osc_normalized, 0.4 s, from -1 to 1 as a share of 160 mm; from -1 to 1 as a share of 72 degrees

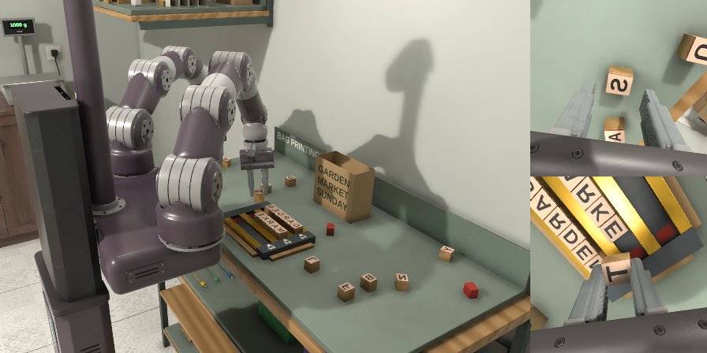R 407 132 916, 0 -13 -99, -89 46 -6, 29. L 447 519 875, 0 -1 -100, -35 94 -1, 52. Base. Camera -261 -966 1526, 49 78 -40, 85 -53 2

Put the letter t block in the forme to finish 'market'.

[-0.085, -0.002, -0.155, -0.028, 0.056, 0.333, 0.60, -0.002, 0.000, 0.001, 0.000, 0.000, 0.000, -0.10, 0.000, 0.000, 0.000]
